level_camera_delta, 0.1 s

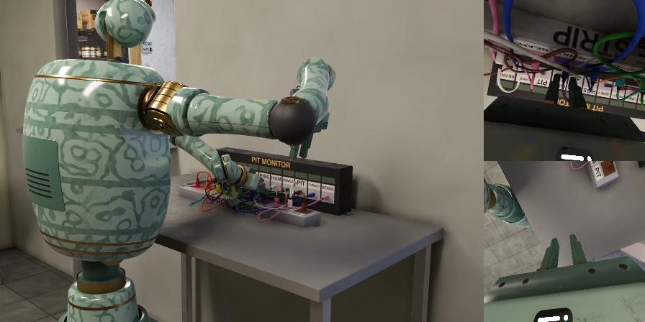R 146 227 1381, -17 96 25, 83 0 56, 23. L 69 419 1772, 60 49 63, -72 -1 69, 18. Base. Camera 1311, 0 18 98, 100 0 0

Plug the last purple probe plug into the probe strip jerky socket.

R500500500 L502490500499500500500 B500500500
